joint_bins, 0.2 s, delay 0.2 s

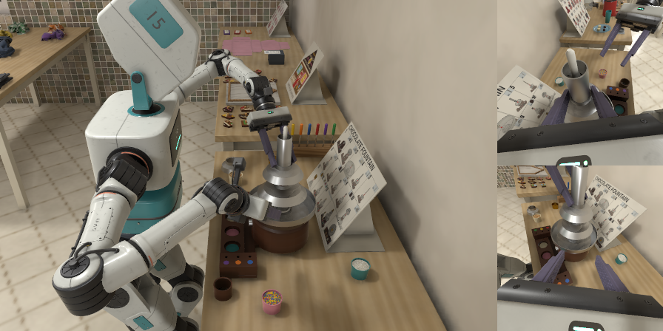R joints 134 92 -123 135 -68 50 -20, 388 -187 253, 39 66 -64, 86 -50 0, 77. L joints 112 48 -99 117 -73 40 -1, 458 1 293, 27 -71 -65, -93 -36 0, 53. Torso joints 330. Base. Camera 336 -1056 910, 1 86 -51, 100 -2 0

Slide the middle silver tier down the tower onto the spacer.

120 157 128 126 131 144 96 153 128 128 128 128 128 128 128 143 128 128 128 128
